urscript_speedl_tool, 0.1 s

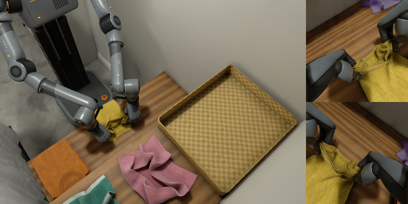R -220 1182 478, -11 93 35, 69 33 -65, 0, tips 16 37 124, 24 52 125, 6 51 124, -13 47 120. L -111 1185 570, -37 92 15, -48 -33 81, 0, tips 16 -35 125, 24 -52 125, 6 -51 126, -13 -48 121. Base. Camera 2010, 2 87 49, 100 -2 0

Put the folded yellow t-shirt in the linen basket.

speedl(in_tool([-0.002, 0.013, -0.003, -0.13, -0.02, -0.01]), a=5) # right
rq_move(254) # right
set_thumb([-0.004, -0.011, 0.003]) # right
set_index([0.000, 0.012, 0.004]) # right
set_middle([0.000, 0.000, 0.000]) # right
set_ring([0.000, 0.000, 0.000]) # right
speedl(in_tool([0.001, -0.016, -0.008, 0.13, -0.01, 0.03]), a=5) # left
rq_move(255) # left
set_thumb([-0.006, 0.012, 0.010]) # left
set_index([0.000, -0.014, 0.011]) # left
set_middle([0.000, -0.009, -0.002]) # left
set_ring([0.000, 0.000, 0.000]) # left
set_base([0.000, 0.000, 0.00])
